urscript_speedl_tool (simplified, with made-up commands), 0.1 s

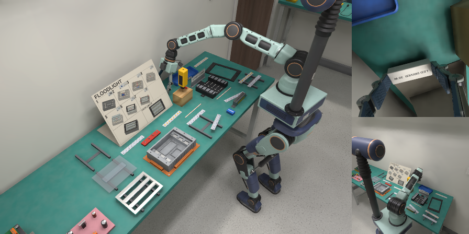R -99 1072 1384, -28 93 -25, 66 -1 -75, 89. Base. Camera 1112, -1 69 72, 100 1 0

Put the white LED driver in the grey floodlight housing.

speedl(in_tool([-0.025, -0.019, -0.216, 0.03, 0.00, 0.07]), a=5)
rq_move(108)
set_base([0.000, 0.000, 0.00])
